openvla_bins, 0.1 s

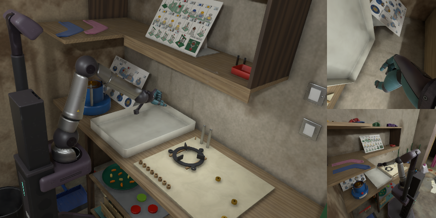R -2 -36 1766, 78 34 52, -34 -47 82, 21, tips 15 22 125, 15 71 126, 7 43 74, -10 40 66, -21 39 60. Base. Camera 1008, 9 -88 -46

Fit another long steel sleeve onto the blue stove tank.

146 135 124 127 140 133 56 128 128 128 128 128 128 128 128 128 128 128 128 128 128 128 128 128 128
